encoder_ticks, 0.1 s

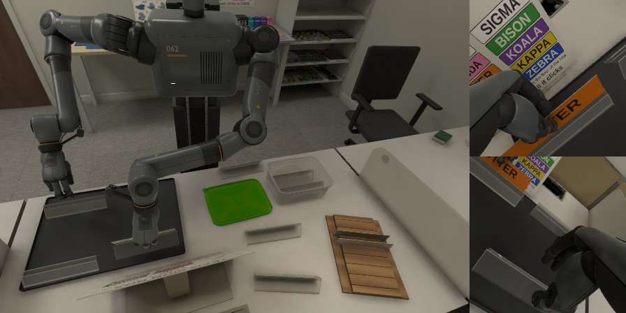R joints -66 67 12 126 46 -16 12, 280 -453 102, 1 1 -100, 99 15 1, 42, tips 17 17 123, 26 76 125, 6 76 124, -13 40 66. L joints 49 -1 -70 70 31 -79 82, 481 -181 85, -37 -9 -93, -93 -4 37, 0, tips 17 -40 124, 24 -54 125, 6 -53 124, -13 -51 121. Torso joints 728. Base. Camera 915 -9 814, -72 15 -68, 14 99 7
1294,2812,2182,3487,2568,1866,2184,42,17,17,123,26,76,125,6,76,124,-13,40,66,2608,2036,1248,2845,2402,1145,2983,0,17,-40,124,24,-54,125,6,-53,124,-13,-51,121,728,0,0,2048

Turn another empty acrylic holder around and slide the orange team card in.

1293,2810,2183,3488,2567,1865,2184,43,16,17,123,26,76,124,6,76,124,-13,40,66,2608,2032,1246,2830,2403,1156,2978,0,18,-50,120,24,-47,122,6,-52,123,-13,-49,120,728,0,0,2048
